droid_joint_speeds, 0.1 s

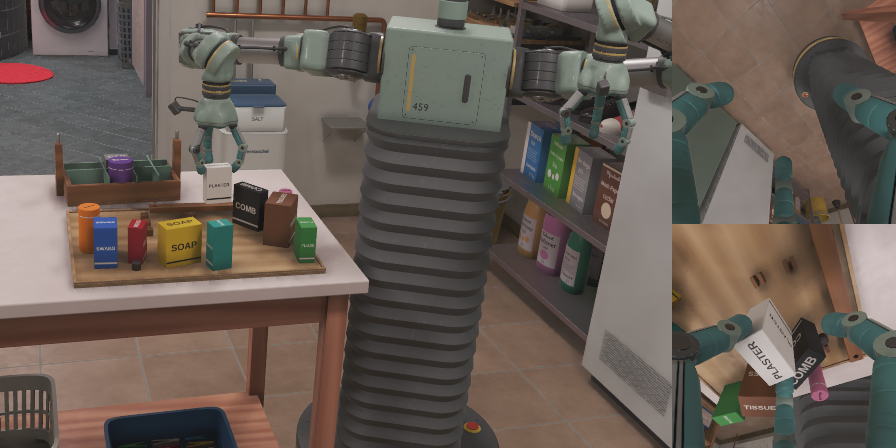R joints 113 105 -105 133 -131 122 17, 240 -468 1032, 0 1 -100, -87 50 0, 66, tips 0 -39 148, 37 22 146, -35 21 147. L joints 112 59 -79 119 -118 141 -58, 368 286 1214, 0 0 -100, 34 -94 0, 92, tips 0 53 146, 47 -27 147, -46 -27 147. Torso joints 434. Base. Camera 2045 -20 1648, -93 -9 -37, -13 99 8

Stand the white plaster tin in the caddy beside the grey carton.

[-0.43, 0.53, 0.60, -0.30, -0.07, 0.18, -0.97, 0.56, 0.000, 0.000, 0.000, 0.000, 0.000, 0.000, 0.000, 0.000, 0.000, 0.00, 0.00, 0.00, -0.01, 0.00, 0.00, 0.00, 0.36, 0.000, 0.000, 0.000, 0.000, 0.000, 0.000, 0.000, 0.000, 0.000, 0.000, 0.000, 0.000, 0.00]
